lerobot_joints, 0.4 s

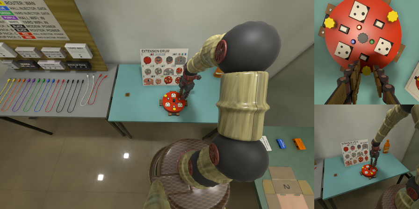R joints 4 6 39 103 0 32 -115, 503 -34 63, 0 0 -100, 94 35 0, 27. Torso joints 72. Base. Camera 39 186 856, 45 -4 -89, -8 -100 0
{"j1.pos": 4.2, "j2.pos": 6.1, "j3.pos": 38.7, "j4.pos": 102.5, "j5.pos": -0.1, "j6.pos": 32.2, "j7.pos": -114.7, "grip.pos": 21, "t1.pos": 72.4, "forward.pos": 0.0, "left.pos": 0.0, "turn_left.pos": 0.0}

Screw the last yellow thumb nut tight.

{"j1.pos": 4.2, "j2.pos": 6.1, "j3.pos": 38.7, "j4.pos": 102.6, "j5.pos": -0.2, "j6.pos": 32.1, "j7.pos": -146.5, "grip.pos": 7, "t1.pos": 72.4, "forward.pos": 0.0, "left.pos": 0.0, "turn_left.pos": 0.0}
